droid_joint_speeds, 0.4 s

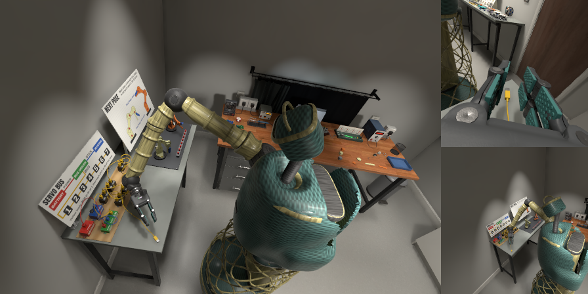R joints 115 19 27 100 28 -67 39, 601 24 108, -59 75 -30, 79 62 -1, 27. Torso joints 706. Base. Camera 400 503 1140, -10 -71 -70, -99 -1 15

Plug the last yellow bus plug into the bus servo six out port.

[-0.27, 0.01, 0.04, -0.03, 0.10, 0.16, -0.15, 0.76, 0.000, 0.000, 0.000, 0.000]
